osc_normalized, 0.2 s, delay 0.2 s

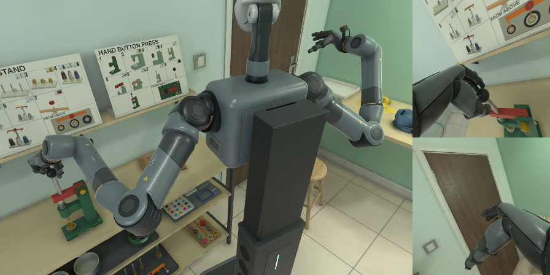R 315 -502 637, 78 46 -42, 59 -75 29, 96, tips 17 -13 122, 29 106 123, 6 107 125, -18 107 121. L 342 640 324, 22 2 -98, -72 -67 -18, 42, tips 17 -18 123, 26 -75 125, 6 -76 125, -13 -40 66. Base. Camera -571 483 946, 75 -38 -54, -46 -89 -1

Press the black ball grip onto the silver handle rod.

[0.000, 0.000, 0.000, 0.000, 0.000, 0.000, -1.00, 0.000, 0.000, 0.000, 0.000, 0.000, 0.000, 0.000, 0.000, 0.000, 0.000, 0.000, 0.000, -0.035, 0.000, 0.149, 0.000, 0.000, 0.000, 0.12, 0.000, 0.000, 0.000, 0.000, 0.000, 0.000, 0.000, 0.000, 0.000, 0.000, 0.000, 0.000, 0.000, 0.000, 0.000]
